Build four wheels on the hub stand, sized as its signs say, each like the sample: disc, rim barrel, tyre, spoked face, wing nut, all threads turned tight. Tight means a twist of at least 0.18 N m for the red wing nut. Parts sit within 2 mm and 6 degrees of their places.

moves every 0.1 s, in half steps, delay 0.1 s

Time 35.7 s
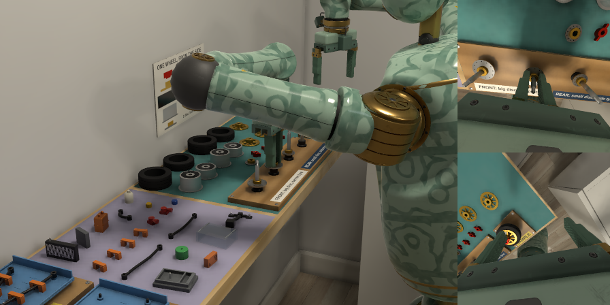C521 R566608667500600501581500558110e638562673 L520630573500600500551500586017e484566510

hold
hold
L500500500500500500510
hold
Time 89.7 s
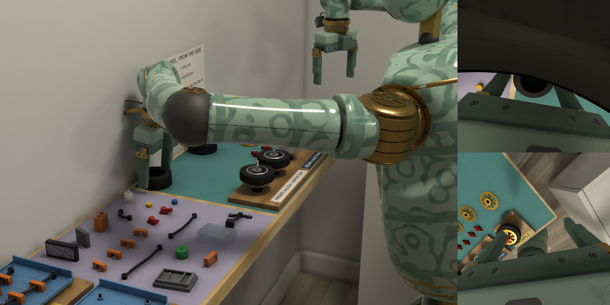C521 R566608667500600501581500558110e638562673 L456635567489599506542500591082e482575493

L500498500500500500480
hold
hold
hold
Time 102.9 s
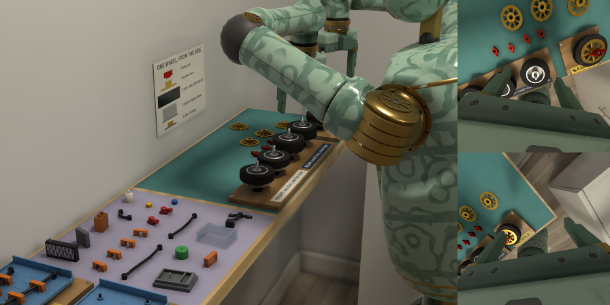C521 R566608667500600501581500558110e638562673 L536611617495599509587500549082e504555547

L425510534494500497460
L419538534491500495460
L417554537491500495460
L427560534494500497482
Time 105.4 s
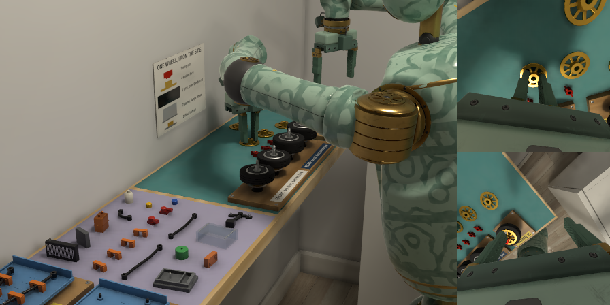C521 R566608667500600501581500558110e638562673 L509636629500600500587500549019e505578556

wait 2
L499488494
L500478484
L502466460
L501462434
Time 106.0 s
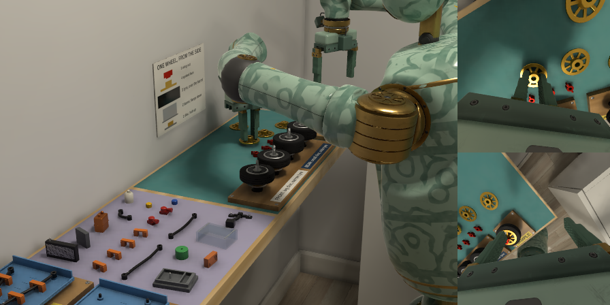C521 R566608667500600501581500558110e638562673 L509634627500600500587500549019e504576555

L501460411500500500500
L502464397
L503468391
L503472389498502500500
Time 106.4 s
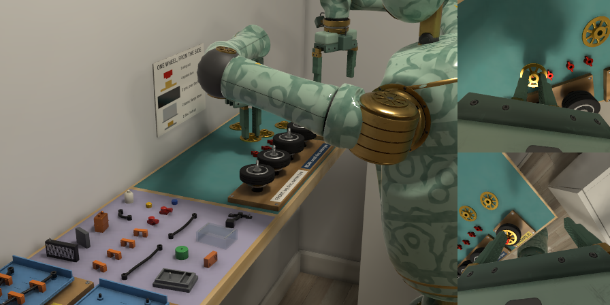C521 R566608667500600500581500558110e638562673 L509626608500600501587500549019e494569539

L503472389
L503472389498500500500
L503474391
L503474391
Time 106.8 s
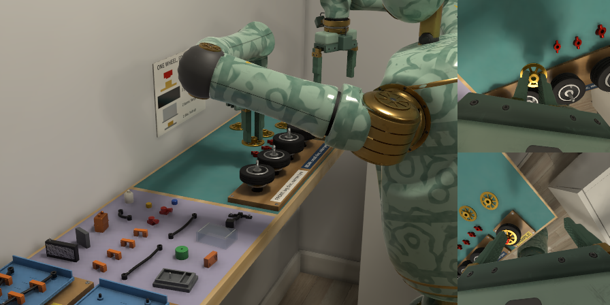C521 R566608667500600500581500558110e638562673 L510621586499600501587500549019e486563519

L501474389e492490398
L503474389
L502478397
L503480409
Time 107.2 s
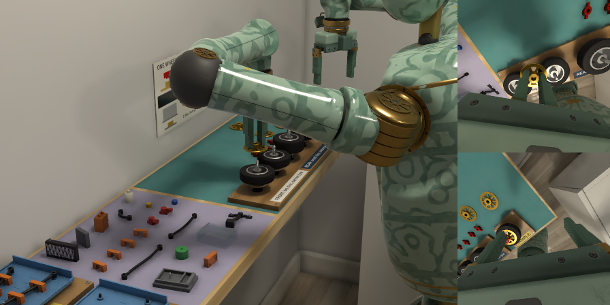C521 R566608667500600500581500558110e638562673 L510616564500600501587500549019e485561497

L501488434498500500500
L502496458
L500500480
hold
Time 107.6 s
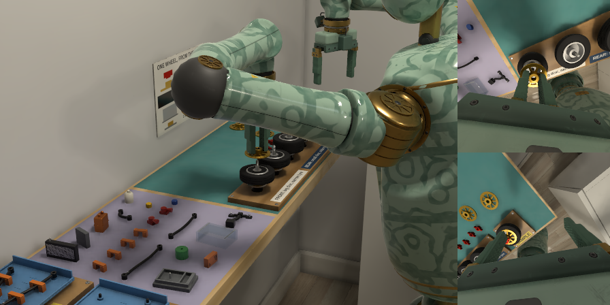C521 R566608667500600501581500558110e638562673 L510614552500600500587500549019e487561483

hold
L502498500
L502500498
L502504498
L500510500
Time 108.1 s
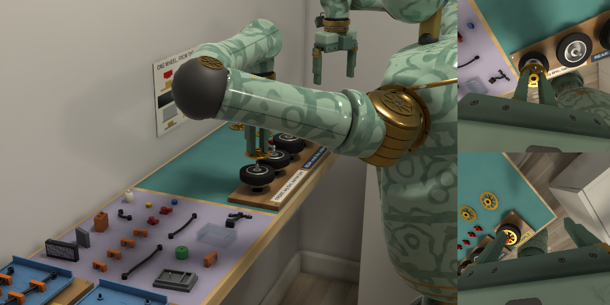C521 R566608667500600501581500558110e638562673 L510614551500600500587500549019e487561482

L500516500
L500522500
L500526500
L502526500
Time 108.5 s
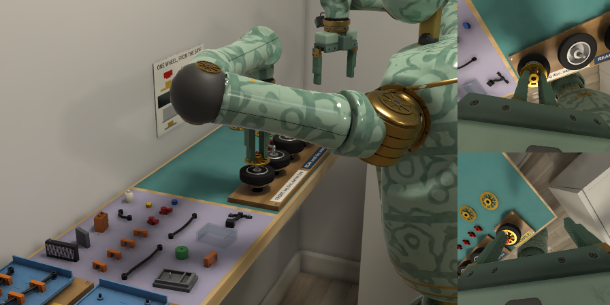C521 R566608667500600501581500558110e638562673 L510618551500600500587500549019e486563482

L502520498
L500514498
hold
hold
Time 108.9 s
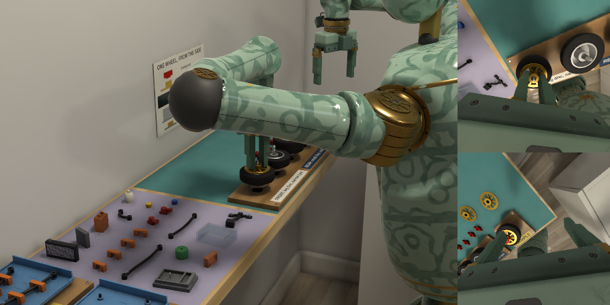C521 R566608667500600501581500558110e638562673 L510622551500600500587500549019e485565482

hold
R488504497498502500460 L502500500500500500510
R473510495498502500460 L502498500
R447520491500500500460 L500486500
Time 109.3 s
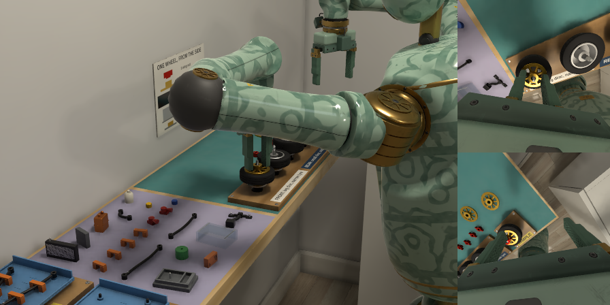C521 R564609666500600500582500557093e637562673 L510622551500600500587500549029e485565482

R425530490502500500460 L498468498
R408538485500500500460 L492440497
R402542484 L483418496
R408546485 L463418492
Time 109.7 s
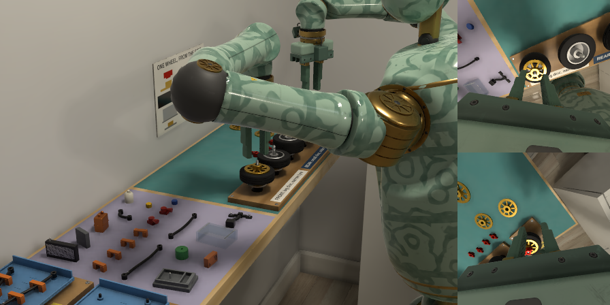C521 R548615664501600500582499557029e622562673 L509613551500600500587500549029e487562482

R418548488 L440432486
R445542492 L416464480
R471532495 L397490478
R490516499 L391512477500500500500
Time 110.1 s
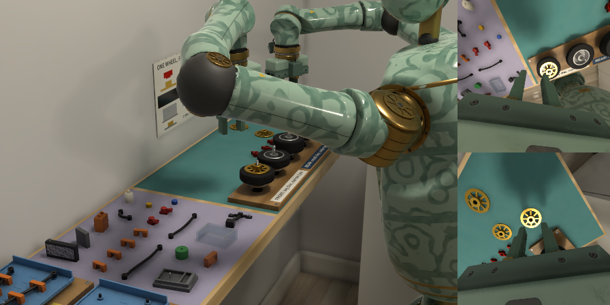C521 R533625661501600500582500558029e606566670 L495602548500600500587500549029e489558477

L391522477
L393526477
L403524480
L428518485
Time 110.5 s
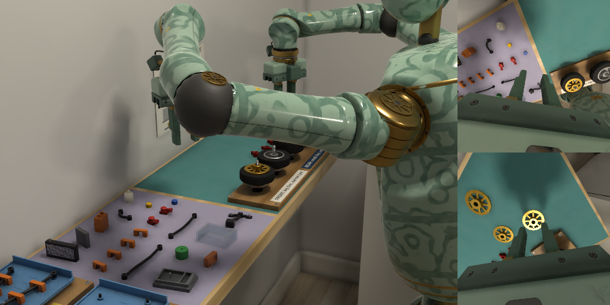C521 R533626661500600500582500558029e605567670 L470606543501600500587499549029e488566473

L453512491
L477504494
hold
hold
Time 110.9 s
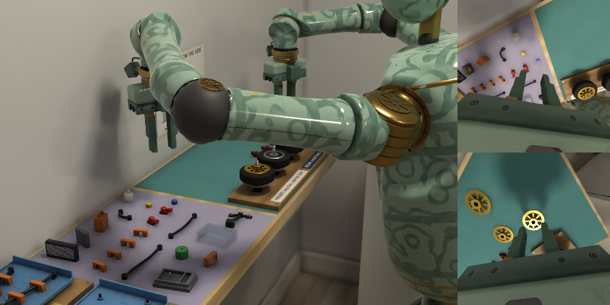C521 R533626661500600500582500558029e605567670 L464608541500600500587500549029e488567474

hold
hold
R502508498 L502500500
R500520498
R500536496
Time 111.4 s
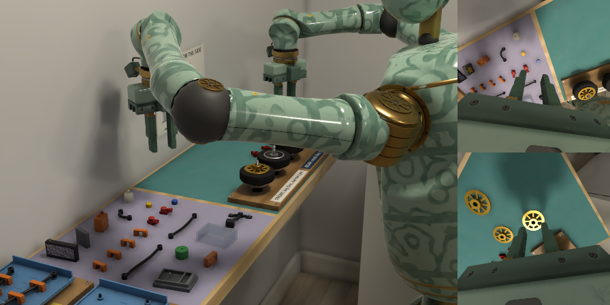C521 R533628661500600500582500558029e605568670 L464608541500600500587500549029e488567474

R500546496
R500540498
R502524500
R502510500
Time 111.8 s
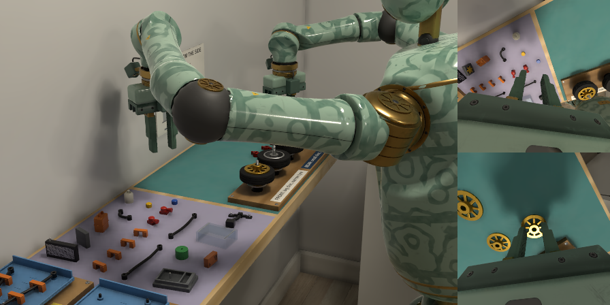C521 R532636661500600500582500558029e604572671 L464608541500600500587500549029e488567474

hold
hold
R500498498500500500481
hold
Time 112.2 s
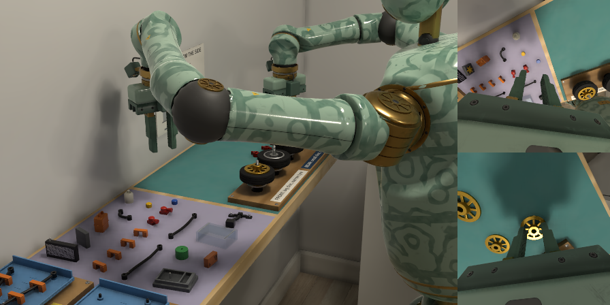C521 R533636661500600500582500558026e604573671 L464608541500600500587500549029e488567474

hold
hold
R502500500
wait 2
R500488500
R502472500
R502446498
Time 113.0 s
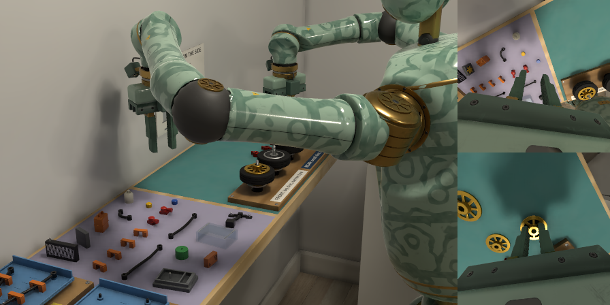C521 R532635661500600500582500558018e604572671 L464608541500600500587500549029e488567474

R501426494
R502412484
R507406469
R511420447
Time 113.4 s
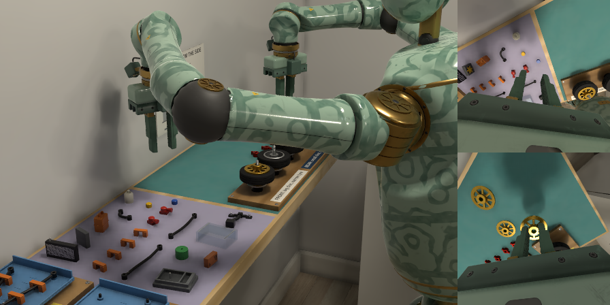C521 R533620659500600500582500557018e605565669 L464608541500600500587500549029e488567474

R513438426
R513464410
R514484400500500500500
R515500396
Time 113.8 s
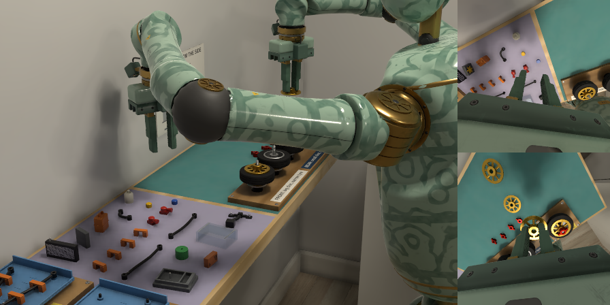C521 R535609643500600500582500557018e605557667 L464608541500600500587500549029e488567474

R517508396
R516512402
R513512412
R510510437500500500500
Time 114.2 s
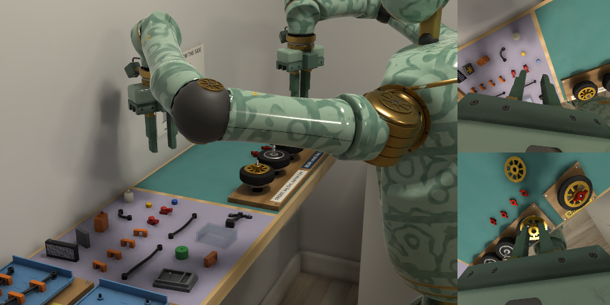C521 R539610622500600500582500557018e599557664 L464608541500600500587500549029e488567474

R506508461
R504506481
R501502494
hold
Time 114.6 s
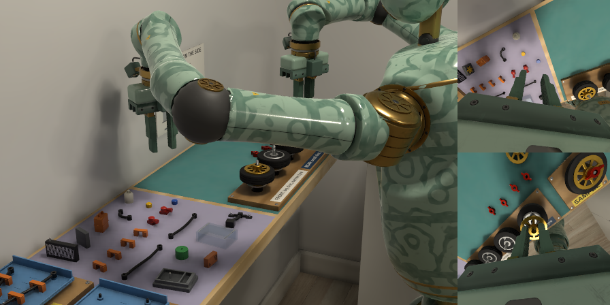C521 R540612615500600500582500557018e595558662 L464608541500600500587500549029e488567474

hold
R500504500
R498510498
R498518498
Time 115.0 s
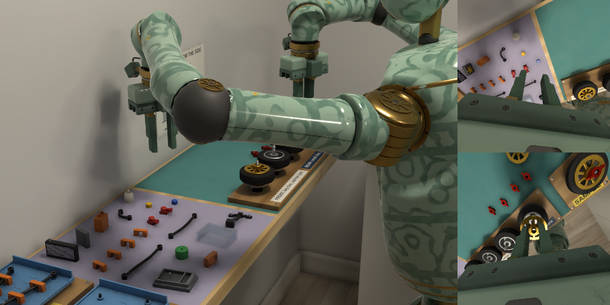C521 R539613615500600500582500557018e594559662 L464608541500600500587500549029e488567474

R500522498
R500526500
R500526500
R500522500
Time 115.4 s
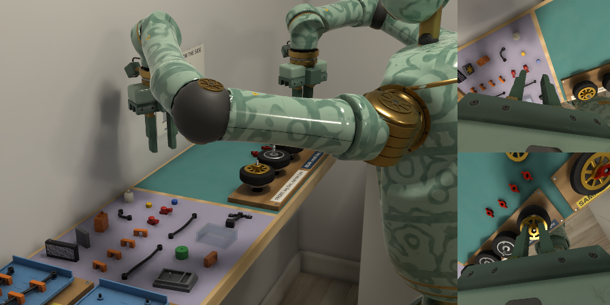C521 R539618614500600500582500557018e593562663 L464608541500600500587500549029e488567474

R500514500
hold
R500502500
hold
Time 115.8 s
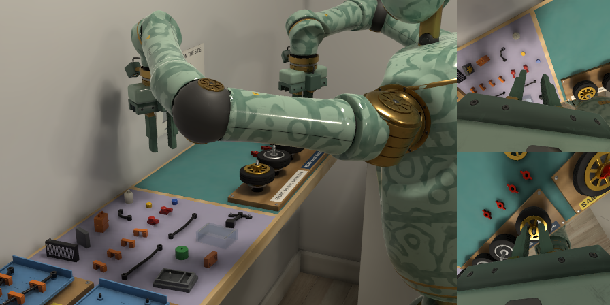C521 R539620614500600500582500557018e593563663 L464608541500600500587500549029e488567474

hold
R500498500
hold
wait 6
R500500500500500500511
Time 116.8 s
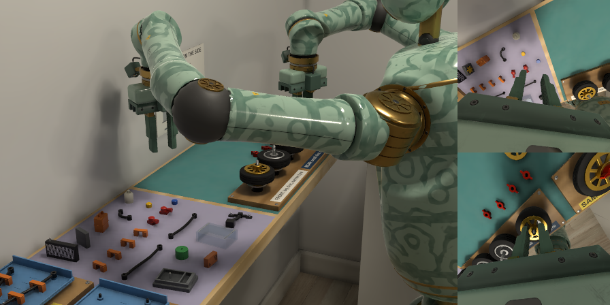C521 R539620614500600500582500558018e593563663 L464608541500600500587500549029e488567474

hold
hold
hold
R502496500
R498488504
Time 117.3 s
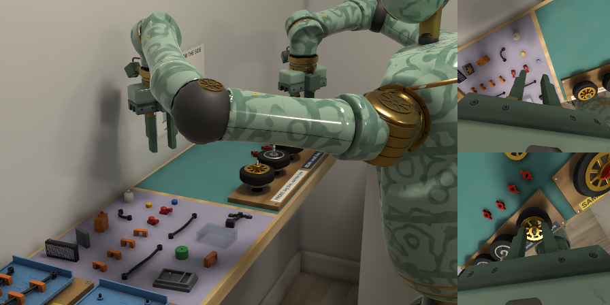C521 R539620615500600500582500557029e593563663 L464608541500600500587500549029e488567474

R491478515
R476472537
R460472558
R447478574
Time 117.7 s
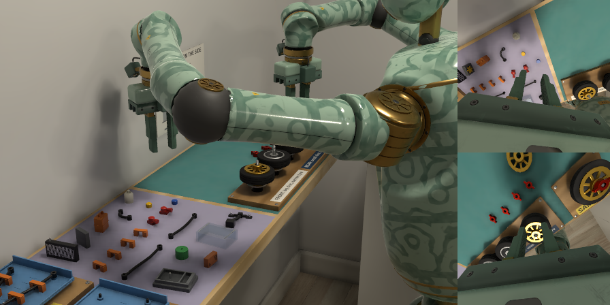C521 R535615620500600500582500558029e594560663 L464608541500600500587500549029e488567474

R442486582500500500500
R442502582
R446520578
R460544560
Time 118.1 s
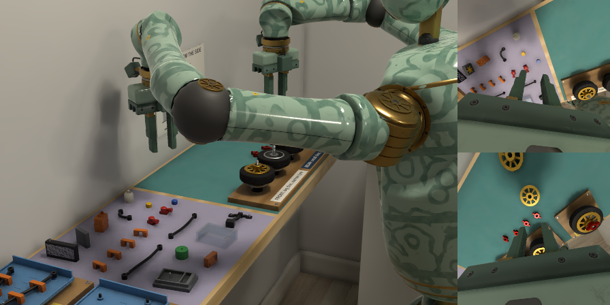C521 R523614637501600500582500557029e592559662 L464608541500600500587500549029e488567474

R474558541
R488554519
R495536507500500502500
R498516500
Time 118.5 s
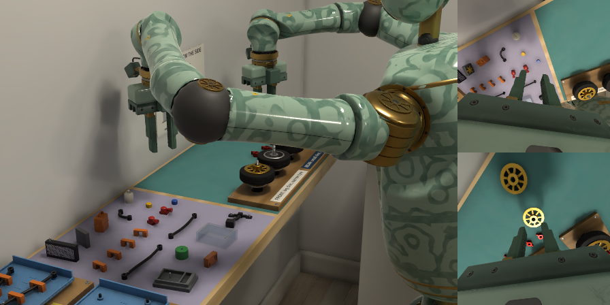C521 R518625644500600500582500558029e589565661 L464608541500600500587500549029e488567474

hold
hold
R502500500
R502508500
R502520500
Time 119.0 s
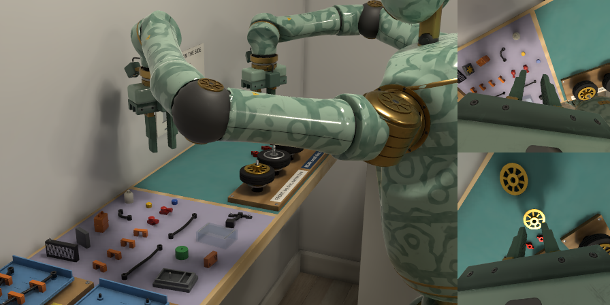C521 R518626644500600500582500558029e589566662 L464608541500600500587500549029e488567474

R502534500
R502544500
R502538500
R500526500
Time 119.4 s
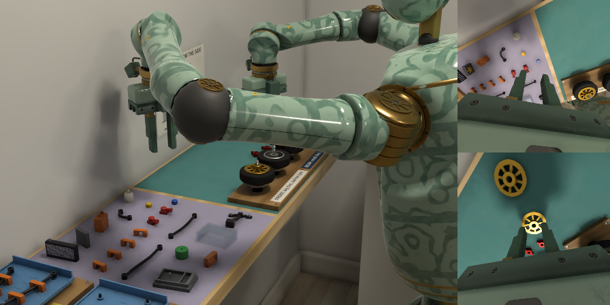C521 R518633644500600500582500558029e589570663 L464608541500600500587500549029e488567474

R500512500
hold
hold
R502498500500500500481
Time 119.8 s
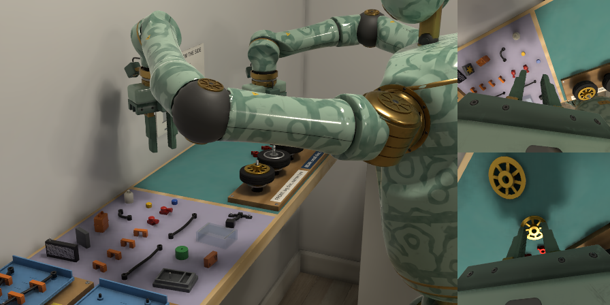C521 R518637644500600500582500558029e588572663 L464608541500600500587500549029e488567474

hold
hold
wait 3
R502486498
R501470494
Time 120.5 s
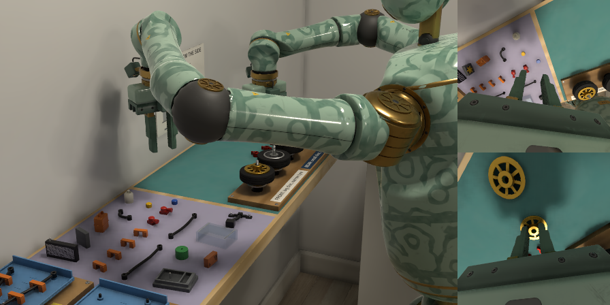C521 R518636644500600500582500558019e588572663 L464608541500600500587500549029e488567474

R504444481
R508426463
R516424436
R519436414
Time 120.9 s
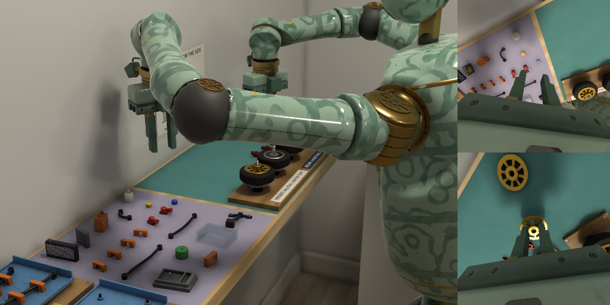C521 R519626641500600500582500558019e589566662 L464608541500600500587500549029e488567474

R522452399
R523466393
R525474389500500498500
R525478389
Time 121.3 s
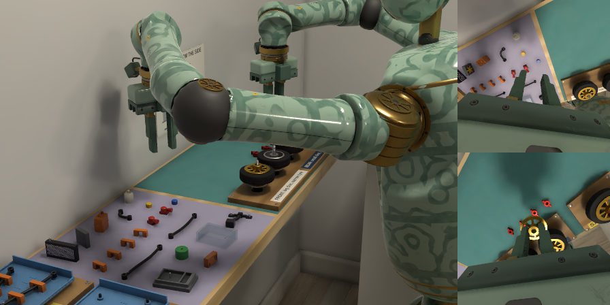C521 R524615618500600500582500557019e585559656 L464608541500600500587500549029e488567474

R523482393e463498468
R520486405e465502469
R515492430e473496473
R509496455e482496480
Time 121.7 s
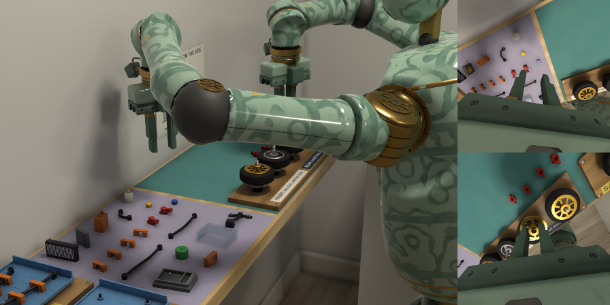C521 R528612599500600500582500558019e579558651 L464608541500600500587500549029e488567474

R506498479e491500491
Re496502496
R500500500
hold
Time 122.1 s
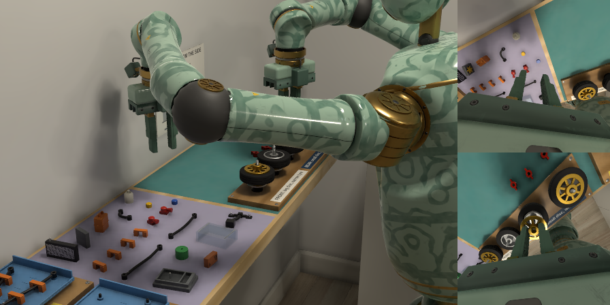C521 R529611593500600500582500558019e577557648 L464608541500600500587500549029e488567474

hold
R502504500
R500512500
R500518500
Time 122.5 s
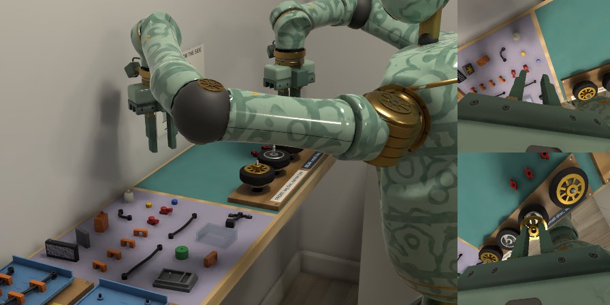C521 R529612593500600500582500558019e577558648 L464608541500600500587500549029e488567474

R500522500
R502526500
R502526500
R500520498
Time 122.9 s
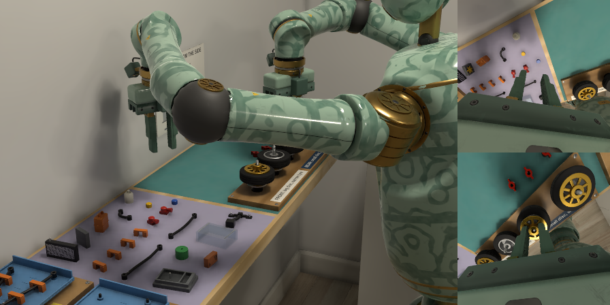C521 R529617593500600500582500558019e576560649 L464608541500600500587500549029e488567474

R500514500
R500506500
R500502500
hold
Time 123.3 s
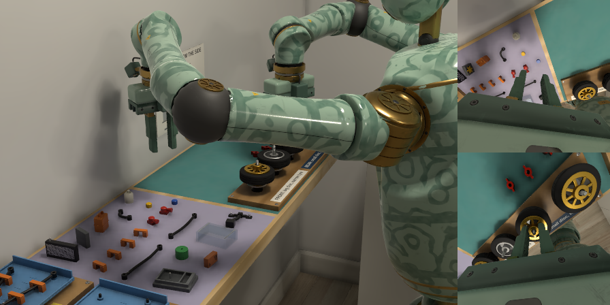C521 R529620593500600500582500558019e576562649 L464608541500600500587500549029e488567474

hold
R500500500500500500510
hold
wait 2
R502492500
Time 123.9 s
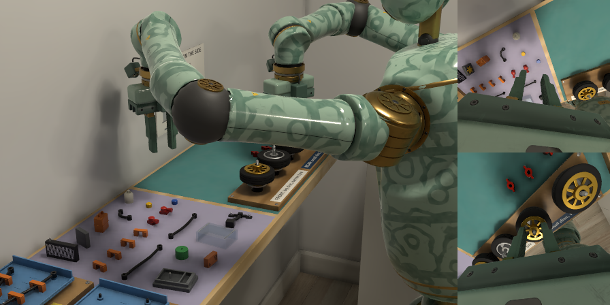C521 R529620593500600500582500558029e575562649 L464608541500600500587500549029e488567474

R500482500
R495468513
R489456531
R480458556502500502500
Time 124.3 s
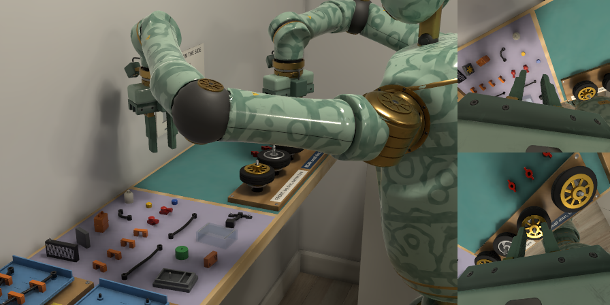C521 R529617594500600500582500558029e576560649 L464608541500600500587500549029e488567474

R468474582
R461494594504500504500
R460508599504500504500
R460516601506500503500
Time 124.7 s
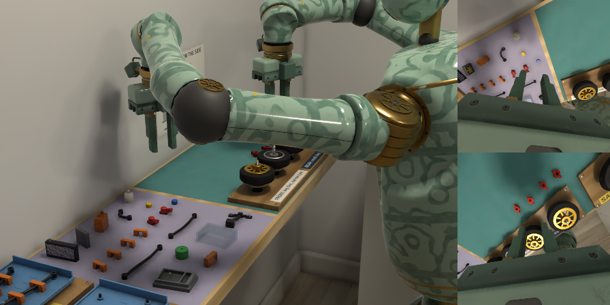C521 R522611609499600501582500557029e581557652 L464608541500600500587500549029e488567474

R462518600507500505500
R462518596507500505500
R460520599507500505500
R460520599506500503500
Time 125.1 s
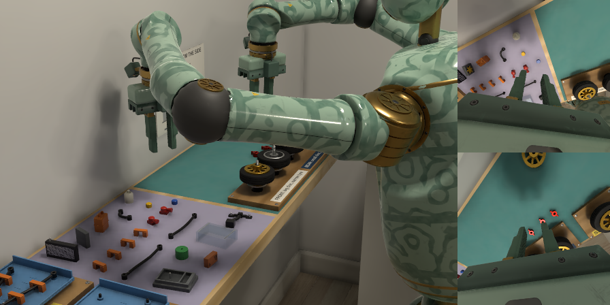C521 R514615630496600505582500558029e583559655 L464608541500600500587500549029e488567474

R462522596504500504500
R463526592504500504500
R466532582504500504500
R474532561504500504500
